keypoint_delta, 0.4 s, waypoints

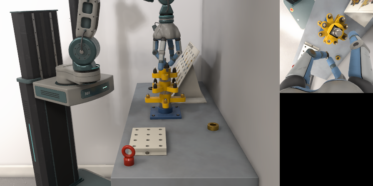R 103 223 1166, 0 100 0, 94 0 -33, 6, tips 0 -11 156, 97 0 156, 0 14 156, -98 0 156. Base. Camera 482, -1 29 96, 100 4 0

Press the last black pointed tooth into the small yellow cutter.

R494512538504501496493501503t500516491i500500500m500473482r500500500 B500500500
